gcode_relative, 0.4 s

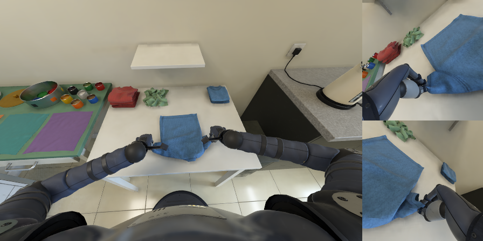R 433 -201 43, 0 0 -100, 100 2 0, 0, tips 15 41 124, 22 51 126, 5 41 122, -12 47 122, -28 49 109. L 409 138 42, 0 0 -100, -100 -7 0, 0, tips 14 -43 125, 22 -52 126, 5 -48 124, -13 -47 121, -28 -49 109. Base. Camera 124 -5 651, 60 -4 -80, -7 -100 0

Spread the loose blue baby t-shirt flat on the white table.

T1 G91 G1 X-3.2 Y-3.8 Z-0.2 A0.0 B0.0 C-0.7 S0.0
T2 G91 G1 X-2.6 Y3.6 Z-0.1 A-0.1 B0.0 C0.6 S0.5
